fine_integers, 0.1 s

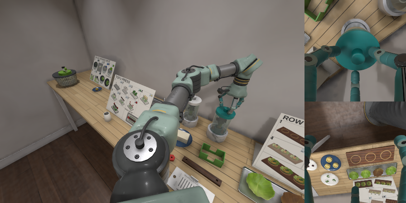R 373 -256 1303, 0 0 -100, 0 100 0, 142, tips 0 -82 147, 71 41 147, -71 41 147. L 540 536 1092, 0 2 -100, -48 88 1, 57, tips 0 36 147, 33 -19 147, -31 -18 147. Base. Head 80 34. Camera 41 89 1497, 14 81 -57, 99 -17 0
37318,-25553,130251,-1,-31392,1,14210,0,-8183,14668,7070,4080,14674,-7070,4080,14674,53967,53630,109182,-7698,30391,267,5697,0,3567,14652,3281,-1897,14715,-3110,-1791,14668,0,0,0,13989,5990

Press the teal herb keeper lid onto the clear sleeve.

37294,-25569,130256,-1,-31399,1,14210,0,-8180,14669,7068,4079,14675,-7068,4079,14675,52174,52504,112749,-7699,30406,212,5697,0,3622,14644,3164,-1836,14663,-3116,-1777,14646,6,-11,0,13969,5996
